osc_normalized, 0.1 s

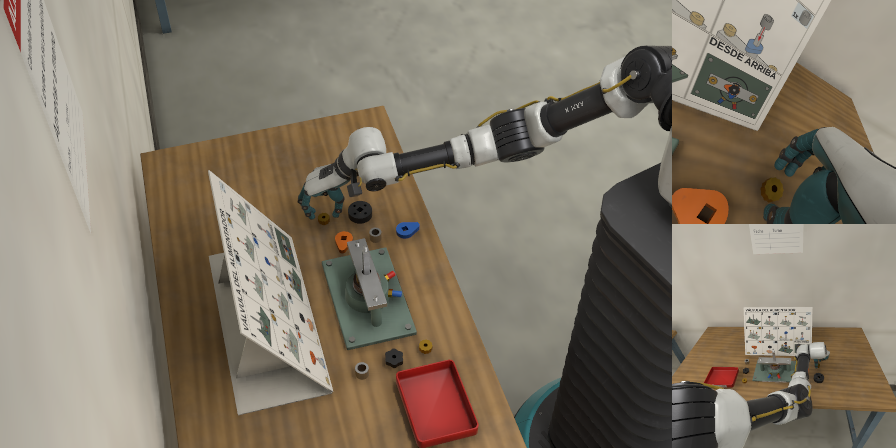R 489 -607 36, 0 -1 -100, 82 -57 0, 39, tips 15 20 125, 24 73 126, 7 74 126, -10 41 60, -22 40 54. Base. Camera 1062 681 1562, -28 -61 -74, -88 48 -5

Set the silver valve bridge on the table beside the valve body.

[0.005, 0.059, 0.122, -0.006, -0.005, 0.034, -0.08, 0.000, 0.000, 0.000, 0.000, 0.000, 0.000, 0.000, 0.000, 0.000, 0.000, 0.003, 0.015, 0.002, 0.002, 0.014, 0.000, 0.000, 0.000]
